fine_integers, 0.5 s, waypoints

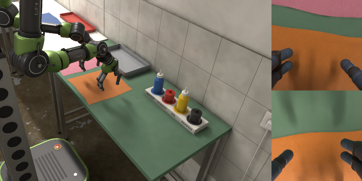R 381 -155 78, -1 -1 -100, -100 4 1, 77, tips 0 -48 146, 12 46 146, -12 47 147. L 389 62 77, -1 0 -100, 100 1 -1, 77, tips 0 48 146, 12 -47 147, -12 -47 147. Base. Camera -206 -1056 845, 52 61 -59, 79 -60 8
38052,-15503,7850,21713,-22566,8,7694,0,-4754,14573,1151,4648,14649,-1152,4652,14659,38905,6191,7710,-22110,-22302,115,7747,0,4798,14577,1151,-4659,14687,-1151,-4659,14687,0,0,0

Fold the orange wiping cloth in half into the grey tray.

38043,-15894,7782,21743,-22592,-49,7746,0,-4780,14573,1152,4663,14643,-1152,4746,14630,38898,5789,7751,-22085,-22280,51,7794,0,4825,14576,1152,-4695,14687,-1151,-4695,14687,205,2205,-9
